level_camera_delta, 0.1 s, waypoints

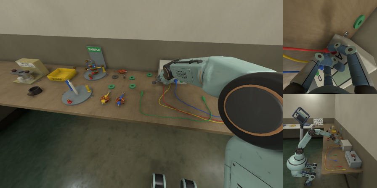R 167 423 568, 6 76 65, 10 -65 75, 19, tips 0 28 102, 11 -4 139, -11 -5 139. Base. Camera 1279, 0 70 71, 100 0 0

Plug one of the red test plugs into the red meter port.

R500500499500500500485i481500489m519501490 B500500500
